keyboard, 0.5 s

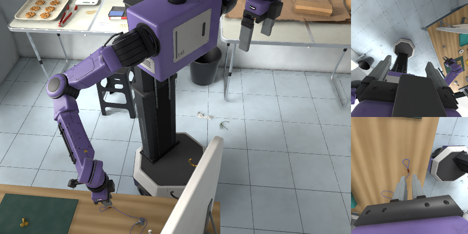R -260 1015 491, 7 100 2, -16 -1 99, 17. L 218 470 707, 0 100 0, -71 0 -70, 94. Camera 1077, -1 75 66, 100 1 0

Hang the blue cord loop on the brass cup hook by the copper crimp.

R> f1
